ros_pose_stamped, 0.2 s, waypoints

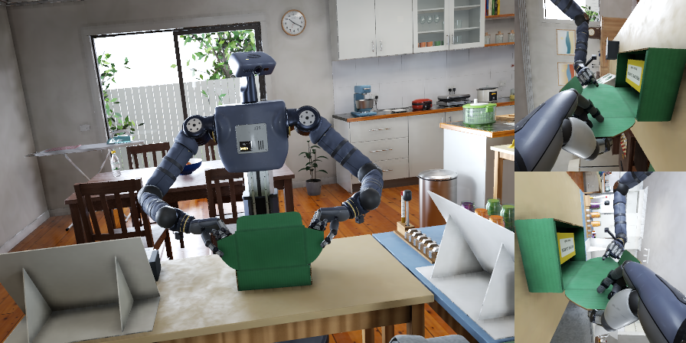R 559 -84 146, 59 53 -61, -49 83 26, 15, tips 15 26 125, 15 69 125, 6 43 74, -10 40 66, -22 39 59. L 546 201 146, 65 -46 -61, 38 89 -27, 15, tips 15 -26 124, 15 -68 126, 7 -43 74, -10 -41 66, -22 -40 59. Base. Camera 1801 111 659, -98 -6 -21, -4 99 -9
right_pose: {position: {x: 0.5593, y: -0.0840, z: 0.1461}, orientation: {x: -0.179, y: 0.879, z: 0.225, w: 0.381}}
right_gripper: {position: 0.0154}
right_thumb: {thumb_x: 0.0150, thumb_y: 0.0258, thumb_z: 0.1247}
right_index: {index_x: 0.0151, index_y: 0.0691, index_z: 0.1253}
right_middle: {middle_x: 0.0064, middle_y: 0.0432, middle_z: 0.0740}
right_ring: {ring_x: -0.0097, ring_y: 0.0405, ring_z: 0.0659}
right_little: {little_x: -0.0217, little_y: 0.0392, little_z: 0.0592}
left_pose: {position: {x: 0.5457, y: 0.2013, z: 0.1461}, orientation: {x: 0.124, y: 0.888, z: -0.204, w: 0.394}}
left_gripper: {position: 0.0145}
left_thumb: {thumb_x: 0.0148, thumb_y: -0.0260, thumb_z: 0.1244}
left_index: {index_x: 0.0150, index_y: -0.0676, index_z: 0.1257}
left_middle: {middle_x: 0.0067, middle_y: -0.0433, middle_z: 0.0738}
left_ring: {ring_x: -0.0096, ring_y: -0.0406, ring_z: 0.0656}
left_little: {little_x: -0.0216, little_y: -0.0395, little_z: 0.0594}
base: {forward: 0.0000, left: 0.0000, turn_left: 0.000}

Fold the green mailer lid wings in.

right_pose: {position: {x: 0.5534, y: -0.0831, z: 0.1461}, orientation: {x: -0.133, y: 0.885, z: 0.206, w: 0.395}}
right_gripper: {position: 0.0128}
right_thumb: {thumb_x: 0.0150, thumb_y: 0.0248, thumb_z: 0.1247}
right_index: {index_x: 0.0151, index_y: 0.0641, index_z: 0.1253}
right_middle: {middle_x: 0.0063, middle_y: 0.0432, middle_z: 0.0741}
right_ring: {ring_x: -0.0097, ring_y: 0.0405, ring_z: 0.0660}
right_little: {little_x: -0.0215, little_y: 0.0392, little_z: 0.0593}
left_pose: {position: {x: 0.5399, y: 0.1993, z: 0.1461}, orientation: {x: 0.080, y: 0.891, z: -0.188, w: 0.406}}
left_gripper: {position: 0.0093}
left_thumb: {thumb_x: 0.0148, thumb_y: -0.0310, thumb_z: 0.1244}
left_index: {index_x: 0.0150, index_y: -0.0666, index_z: 0.1257}
left_middle: {middle_x: 0.0066, middle_y: -0.0433, middle_z: 0.0739}
left_ring: {ring_x: -0.0096, ring_y: -0.0406, ring_z: 0.0657}
left_little: {little_x: -0.0215, little_y: -0.0395, little_z: 0.0595}
